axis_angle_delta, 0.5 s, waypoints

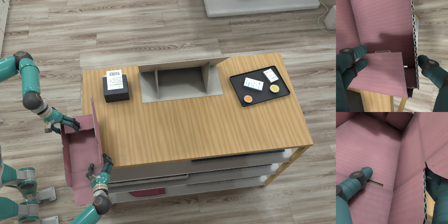R 536 -81 851, 4 92 -39, 90 14 42, 60, tips 0 -39 145, 12 38 147, -12 38 147. L 434 88 895, 35 -24 -91, -89 23 -40, 76, tips 0 47 146, 12 -46 146, -12 -47 147. Base. Camera 697 -610 2203, 14 45 -88, 96 -27 1

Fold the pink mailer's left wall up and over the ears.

right position: 0.1 0.1 -1.1; rotation: -0.50 -0.86 -0.10 1.4; gripper: 6.2; thumb: 0.0 -0.4 0.1; index: 0.0 -0.7 -0.1; middle: 0.0 0.0 0.0
left position: 0.3 -0.2 0.1; rotation: -0.99 -0.10 -0.09 19.7; gripper: 7.2; thumb: 0.0 -0.4 0.0; index: 0.0 0.0 0.0; middle: 0.0 0.0 0.0
base: 0.0 0.0 0.0
